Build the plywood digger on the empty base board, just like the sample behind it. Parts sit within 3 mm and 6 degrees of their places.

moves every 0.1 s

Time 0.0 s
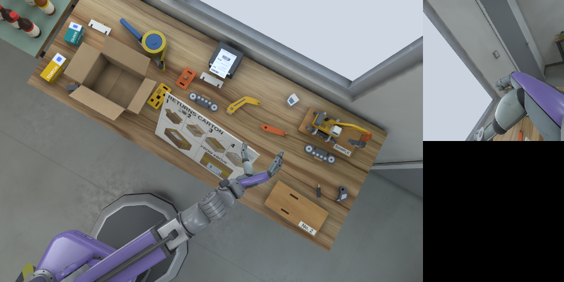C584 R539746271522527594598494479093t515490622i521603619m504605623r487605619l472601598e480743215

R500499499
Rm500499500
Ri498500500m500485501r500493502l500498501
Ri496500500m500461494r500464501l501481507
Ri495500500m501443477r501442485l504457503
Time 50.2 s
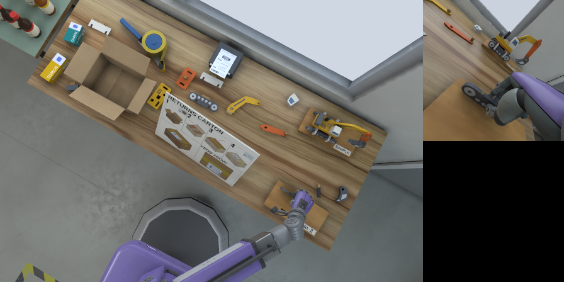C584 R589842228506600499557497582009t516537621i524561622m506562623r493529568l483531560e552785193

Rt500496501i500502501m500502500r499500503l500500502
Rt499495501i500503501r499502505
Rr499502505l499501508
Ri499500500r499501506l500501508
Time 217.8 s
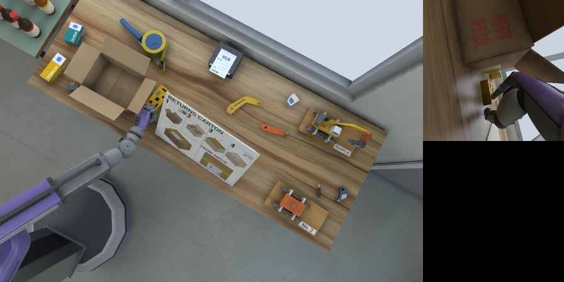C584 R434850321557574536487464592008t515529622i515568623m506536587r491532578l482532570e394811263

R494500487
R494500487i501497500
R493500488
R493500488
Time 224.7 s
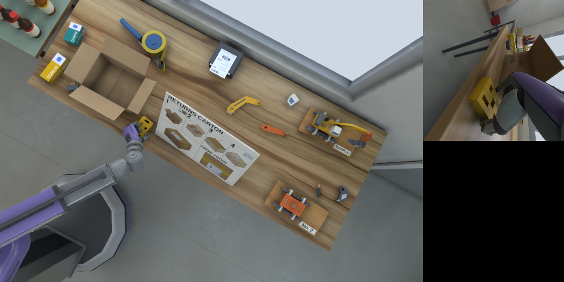C584 R419852301535582544422500563032t515511622i515580623m506536585r492531577l482532569e404799252

Rt501515498m500498496r500499496
Rt501518498i501484499m500498496r500499496l502500496
Rm500498496r500499496l501499496
Rm500499496r500499496l501499496
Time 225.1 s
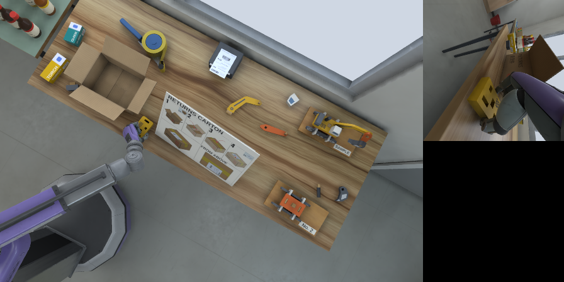C584 R419852301536582544422500563030t515511622i515579623m506533580r492530572l483531564e404799252

Rt502517497m500499496r500499496l501499496
Rm501499496r500499496
Rt502516497m501499496r500499496l501500498
R500494500i501483498m500499496r500499496l500501498
R500488499
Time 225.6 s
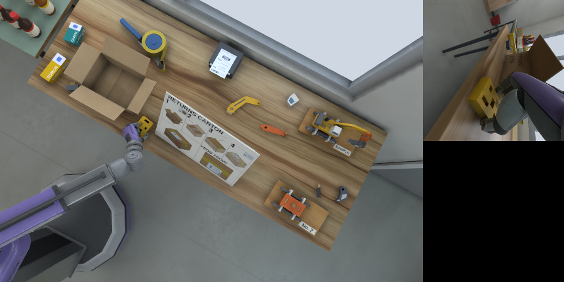C584 R419851301536582544422500562029t515512622i515580623m507531574r492528567l483530559e404799252

R498481498m500500497r500500496l500501499
R496477496
R489471490500499499500
R480467482i502483499m500501498r500501498l501500500
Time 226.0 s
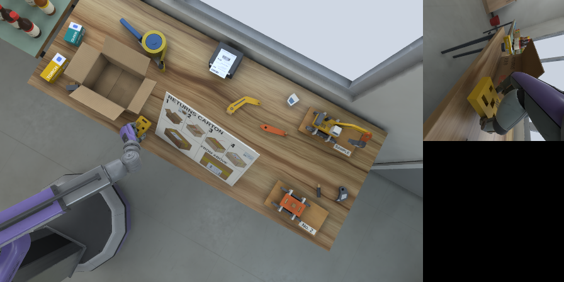C584 R417842300536582544422500562029t516512622i515580623m507531571r492528565l483531557e402791250

R470465476499498499500
R464465474497498499500
R461466475497497500500
R460469477497497500500
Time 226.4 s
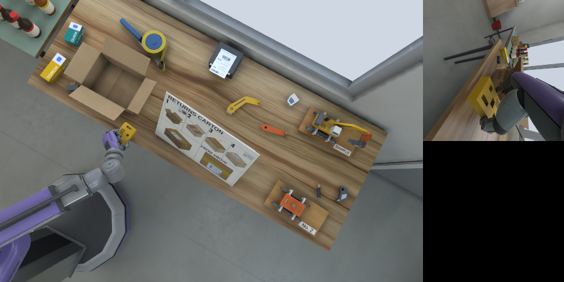C584 R403828289535583543420503560029t516512622i515580623m507532569r493529564l483531557e388777241

R464473482497497500500
R468476488497496500500
R475475501497494499500
R479473513497492499500
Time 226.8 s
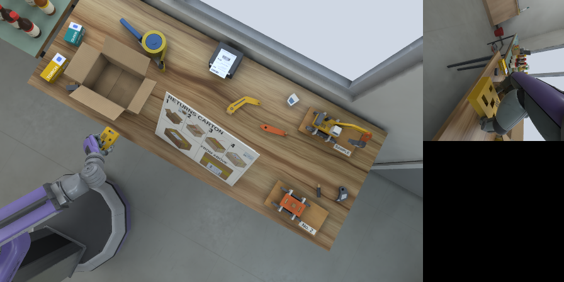C584 R389817285534584542417507555029t516512622i515580623m507532569r493529564l483531557e376767238

R476471522497490498500
R470471526496488498500
R464474528497487498500
R461478528498487498500
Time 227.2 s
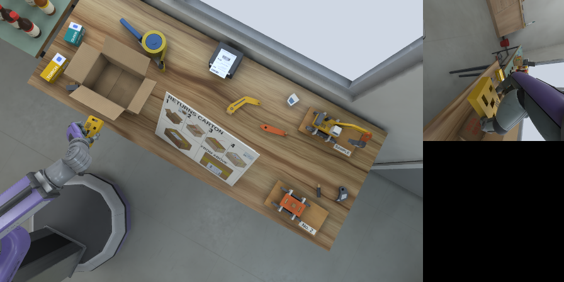C584 R377805295530586542409512540029t516512622i515580623m507532569r493529564l483531557e369756249

R457481527498487498500
R456485525498487498500
R455488523499486498500t499516497
R453489522499486499500
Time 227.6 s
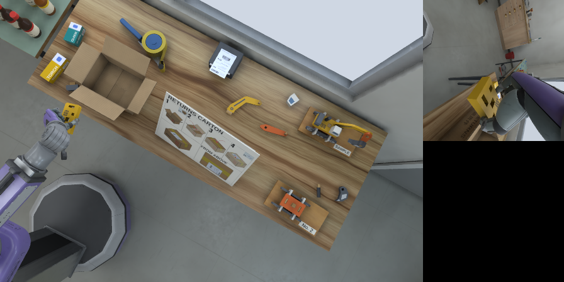C584 R358799306525586544404517522029t516512622i515580623m507532569r493529564l483531557e357750261

R453491520499486499500
R452493518500486499500
R451494516500486499500
R450495514500486499500
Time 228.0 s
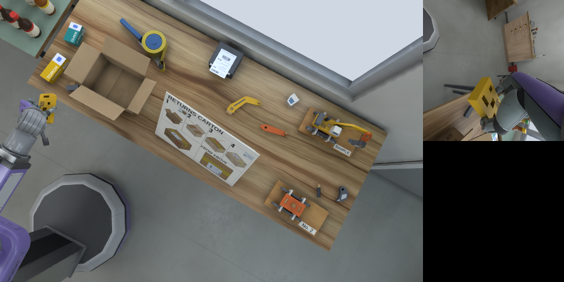C584 R338796314518586547402520502029t514512622i515580623m507532569r493529564l483531557e344747271

R449496512500486499500
R449498509501486499500t502515497
R449500507501485500500
R450502505500485500500
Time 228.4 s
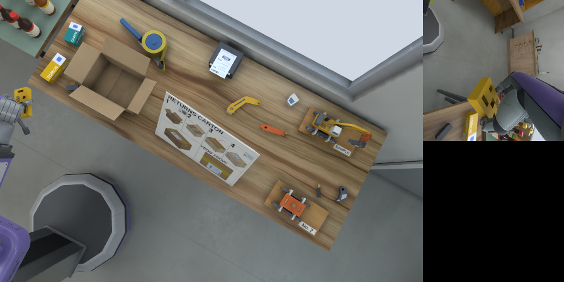C584 R316795318510586550404522482029t515512622i515580623m507532569r493529564l483531557e328746278

R452505502500485500500
R454506500500486500500
R464505498500489500500
R473504499500491500500
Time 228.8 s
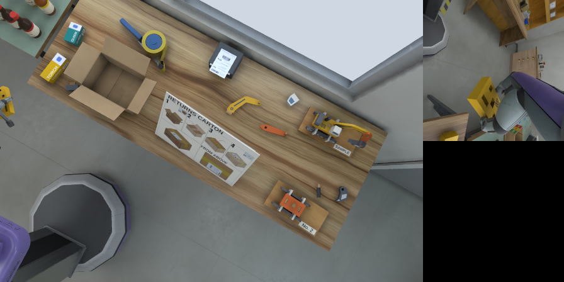C584 R297798319502586551410523464029t516512622i515580623m507532569r493529564l483531557e315747282

R482502503499493500500
R487500507499495500500
R493499506
hold
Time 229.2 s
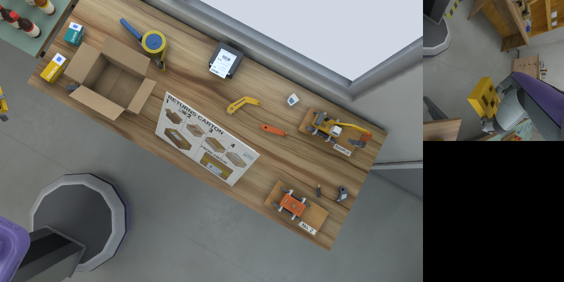C584 R291798321498586550413523457029t516512622i515580623m507532569r493529564l483531557e311748286

hold
R501499499
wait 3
R502499499
hold
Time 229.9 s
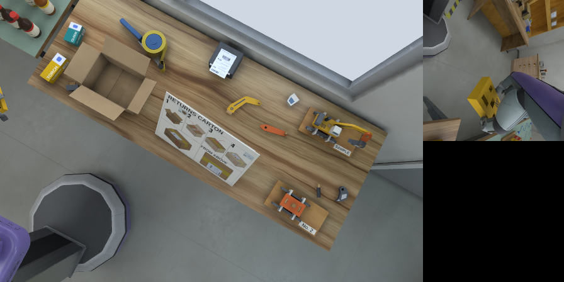C584 R291798321498586550412523458029t516512622i515580623m507532569r493529564l483531557e311748286

hold
hold
B500499500
B500497500
B501493500
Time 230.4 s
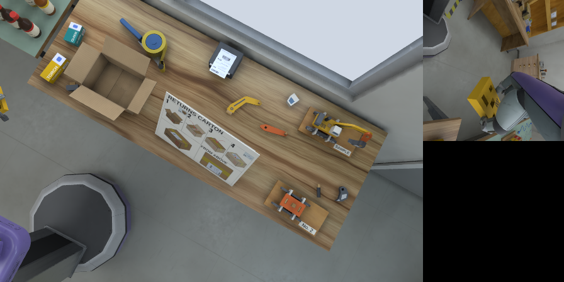C584 R291798321498586550412523458029t516512622i515580623m507532569r493529564l483531557e311748286

B502489500
B502486500
B502482501
B502479501
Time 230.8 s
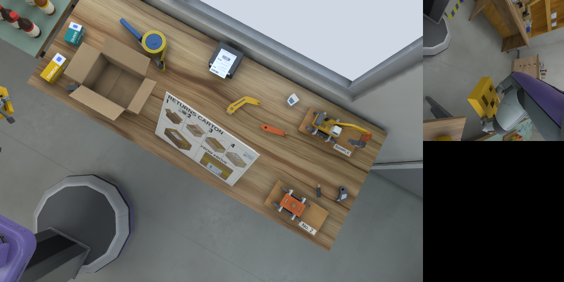C584 R298798319498586550412523457029t516512622i515580623m507532569r493529564l483531557e317748284

B503475501
B503472500
B504468501
B504465501
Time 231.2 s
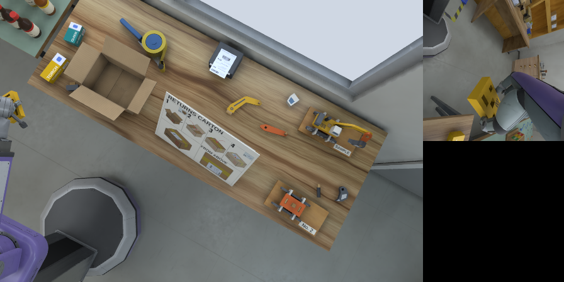C584 R309798315498586550413523457029t516512622i515580623m507532569r493529564l483531557e328748280

B505462501
B505458501
B506455501
Rt500515497 B506453501
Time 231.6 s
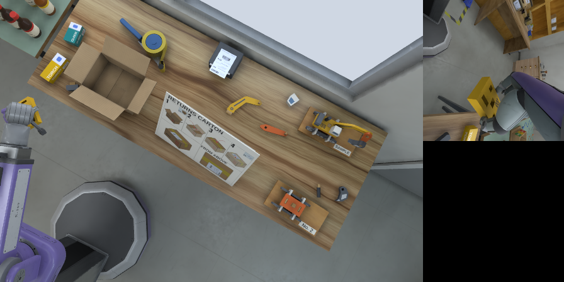C584 R326798309498586550413523457029t516512622i515580623m507532569r493529564l483531557e344748274

B506450501
B506447501
B507444501
B507442501
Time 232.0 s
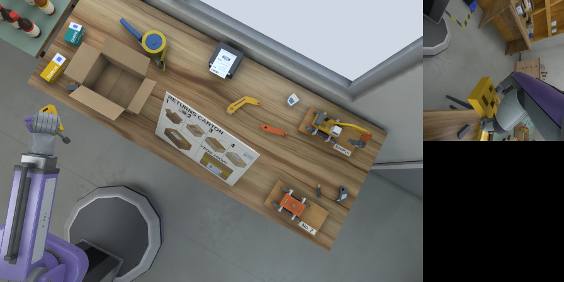C584 R348798301498586550413523457029t515512622i515580623m507532569r493529564l483531557e365748266

B507440502
B507438502
B508436501
B508433501
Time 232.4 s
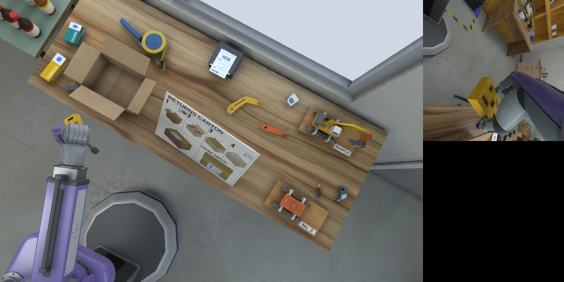C584 R373798292498586550413523456029t515512622i515580623m507532569r493529564l483531557e390748258

B508432502
B509429502
B509428502
B509427502
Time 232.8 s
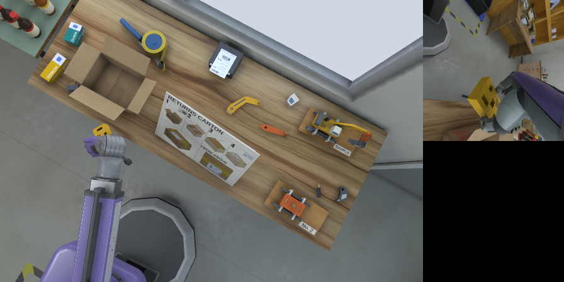C584 R401798282497586550413523456029t515512622i515580623m507532569r493529564l483531557e418748248

B509427501
B509425501
B509425502
B509423502
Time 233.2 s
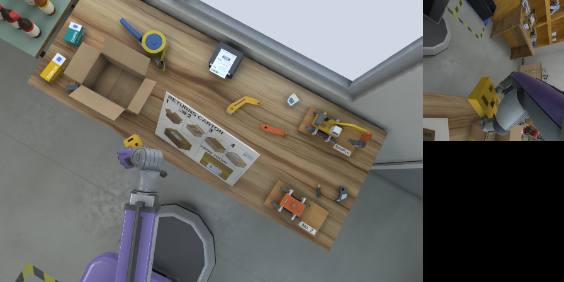C584 R431798272497586550414523455029t515512622i515580623m507532569r493529564l483531557e448748238

B509423502
B509423502
B510423502
B510423502
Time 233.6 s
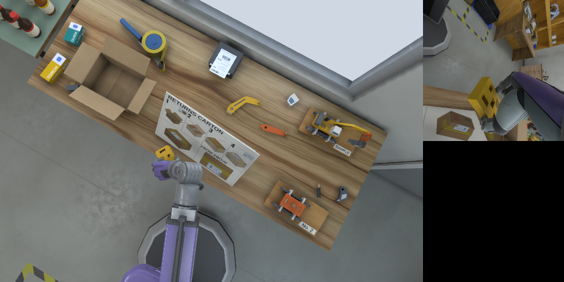C584 R462798262497586550414523455029t515512622i515580623m507532569r493529564l483531557e479748228

B509422502
B509424501
B509425501
B509426502
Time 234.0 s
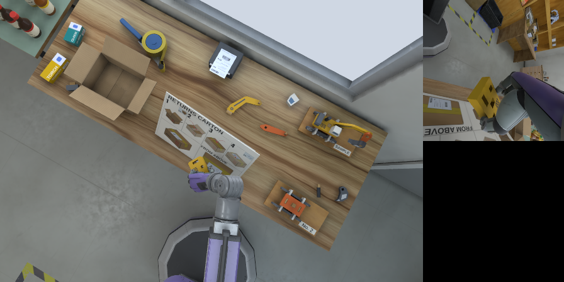C584 R493798251496586550414523455029t515512622i515580623m507532569r493529564l483531557e510748218

B509426502
B509426502
B509428502
B509429502
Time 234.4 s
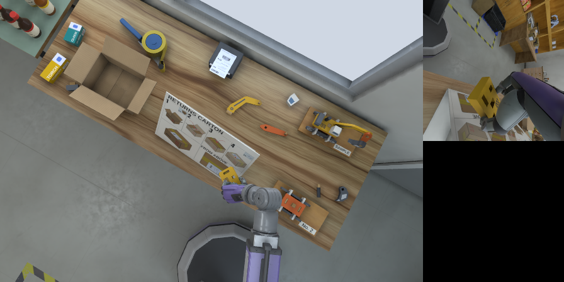C584 R522798242496586550414523454029t515512622i515580623m507532569r493529564l483531557e540748208

B508431501
B508433501
B508435502
B508437502
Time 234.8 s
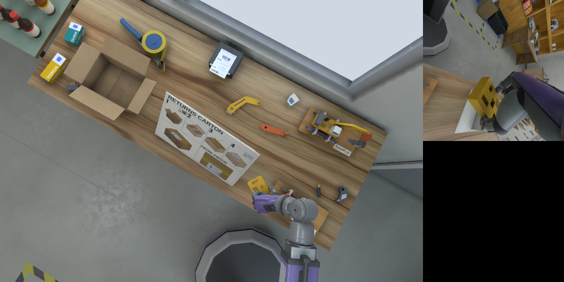C584 R549798233496586550414523454029t515512622i515580623m507532569r493529564l483531557e567748200

B507439501
B507442501
B507444501
B506447501
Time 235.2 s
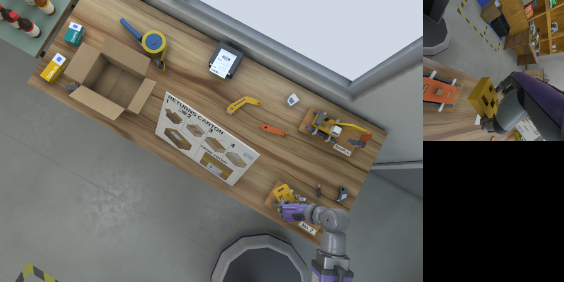C584 R572798226496586550415523453029t515512622i515580623m507532569r493529564l483531557e591748192

B506450501
B506452502
R501499499 B506456501
B505458501
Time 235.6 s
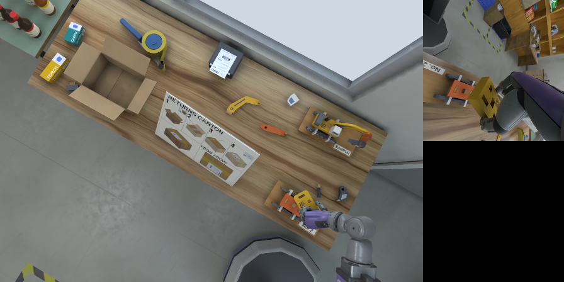C584 R591798220496586550415523453029t515512622i515580623m507532569r493529564l483531557e610748186

B504461501
B504464501
B504467501
B504471501
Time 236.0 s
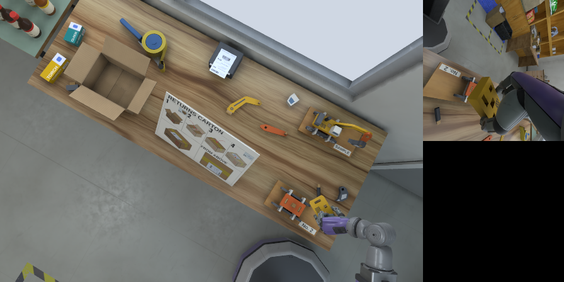C584 R605798216495586550415523453029t515512622i515580623m507532569r493529564l483531557e625748182

B503475500
B503478500
B502482500
B502485501
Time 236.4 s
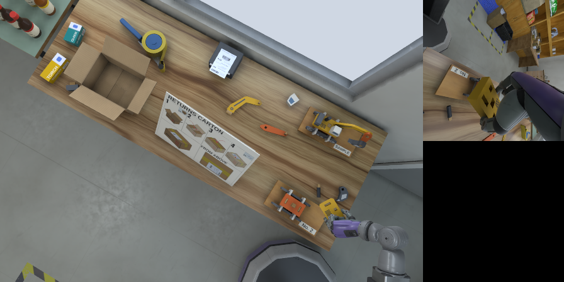C584 R614798213495586550415523453029t515512622i515580623m507532569r493529564l483531557e635748179

B501489501
B501493500
B500496500
hold
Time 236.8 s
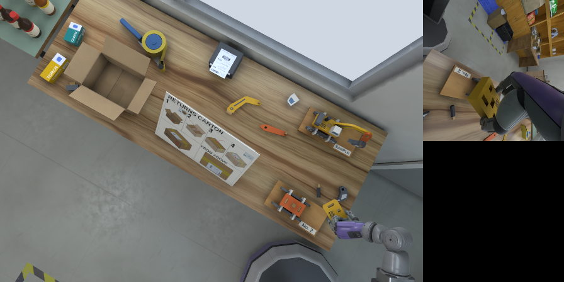C584 R616798212495586550415523453029t515512622i515580623m507532569r493529564l483531557e638748178

hold
hold
hold
R500499499
R495502500500498500500
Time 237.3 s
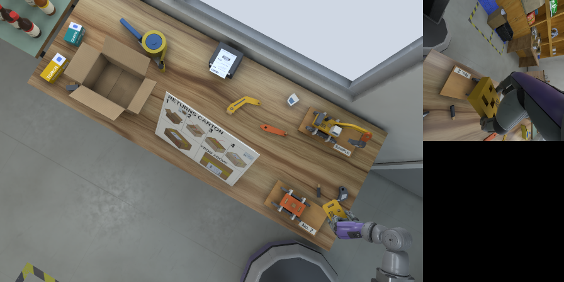C584 R616798212495586550415523453029t515512622i515580623m507532569r493529564l483531557e638748178

R487505502500496500500
R477510505501494498500
R468514507501492497500
R462518508501490497500
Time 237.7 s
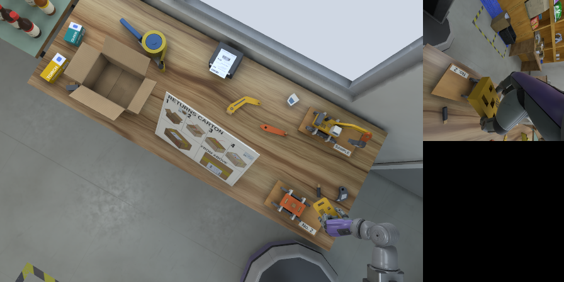C584 R607803215494586550420525446029t515512622i515580623m507532569r493529564l483531557e630751182

R461519509501488499500
R466520508500486503500
R473520507498486507500
R480520505496486510500
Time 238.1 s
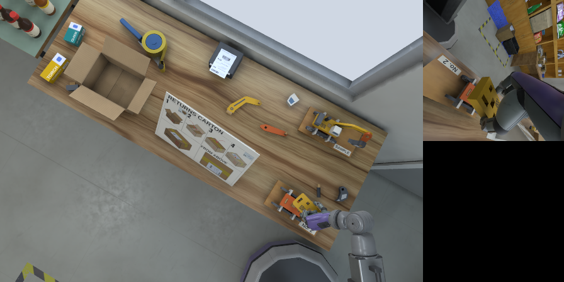C584 R591812218482586547431523432029t515512622i515580623m507532569r493529564l483531557e620759190

R484518505496487512500
R488519504496488513500
R491521503495490512500
R495520502496493509500
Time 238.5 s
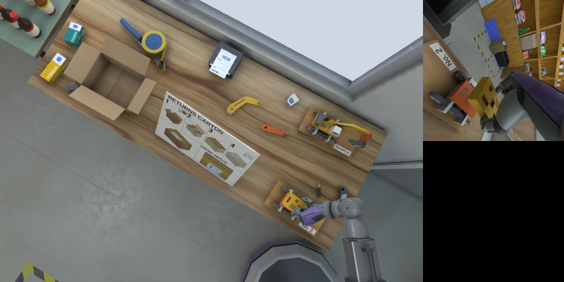C584 R585820220460584537441507420029t515512622i515580623m507532569r493529564l483531557e620770200

R497517501497495506500
R499511499498497503500
R500504499
R501501499
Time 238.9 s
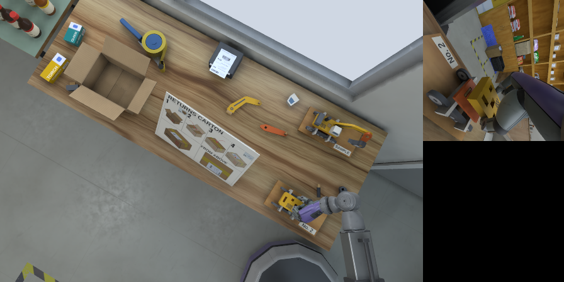C584 R584825220454583532444501417029t515512622i515580623m507532569r493529564l483531557e621776204

R501500499500500500500
hold
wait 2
R501499499
R501501500
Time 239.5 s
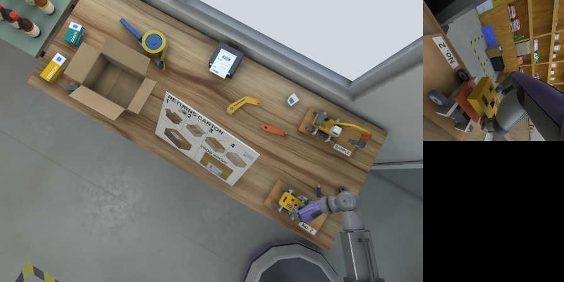C584 R584826220454583532445501417029t515512622i515580623m507532569r493529564l483531557e621777204

R501504500
R501504499
R501504499499500501500
R501504499
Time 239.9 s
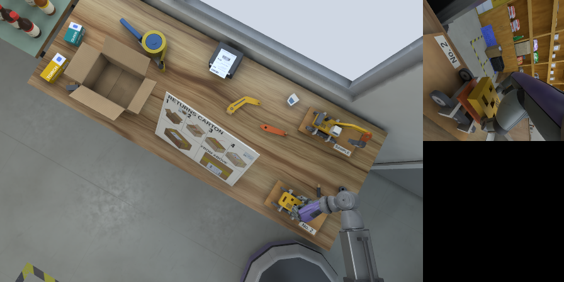C584 R584828220453583531445500417029t515512622i515580623m507532569r493529564l483531557e622779204

R501504499500500500500
R501504499
R501505499
R501505499
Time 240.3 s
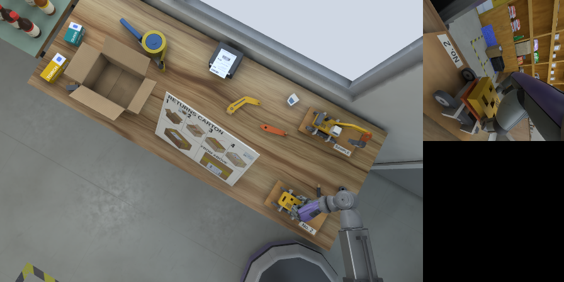C584 R584831220454583532444501417029t515512622i515580623m507532569r493529564l483531557e622781204

R500505499
R500504499
R501504499
R501503499
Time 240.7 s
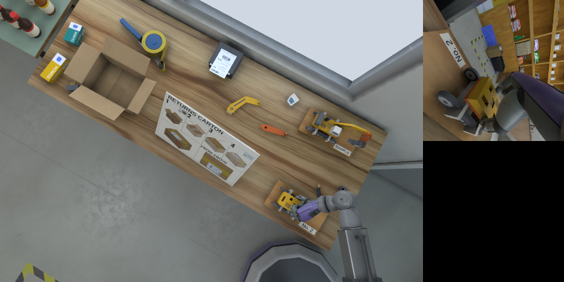C584 R584833220454583532444501417029t515512622i515580623m507532569r493529564l483531557e622783205

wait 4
R501500499t500508499i500491500
Rt499500500i500501500r500500499
Rt500499500r500500499
Rr499500500
Rt501499500i501500500r499500500
Rt501499500r500500499
Rt500495500i500505500m500500501r500500501l500500501
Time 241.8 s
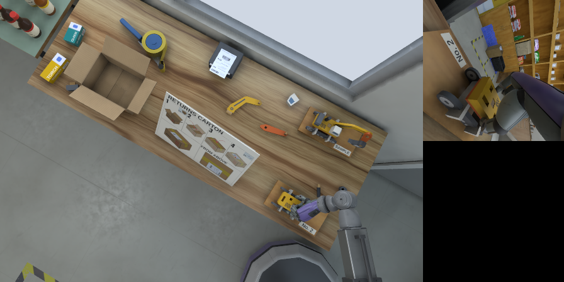C584 R584833220454583532444501417033t515510622i516583623m507532569r492529565l483531557e622783205

Rt500494499i500508499m500501508r500500505l500500502
Rt500496499i500506499m500502509r499501509l500500508
Rt500499500i500502500m499502509l500500508
Rt500501500i500499500m499503508r499502507l499501510
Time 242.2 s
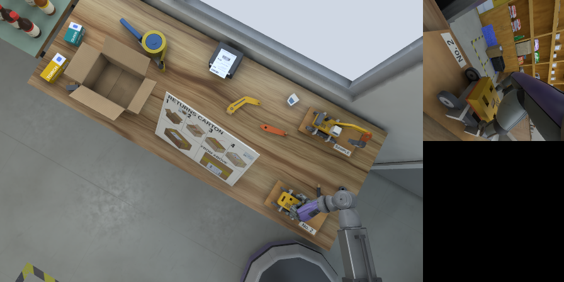C584 R584833220454583532444501417042t515505622i515590622m507534579r492530573l483531564e622783205

Rm499502507r500501503l499502507
Rt500501500m500502506r500501503
hold
Rl500500502
R501498499
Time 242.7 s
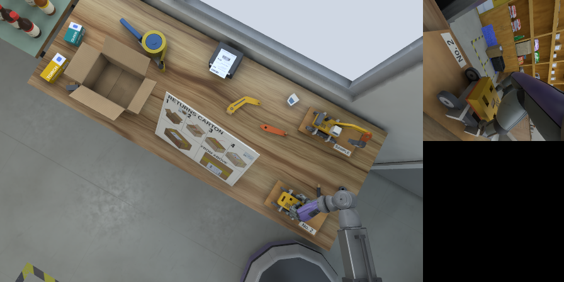C584 R584833220454583532444501417041t515506622i515588622m506536586r492531578l482532570e622783205

R503494497
R506489495i500491501
R508484494500501500500t500504500i500487501
R510482493501502500500t500507500i500486500
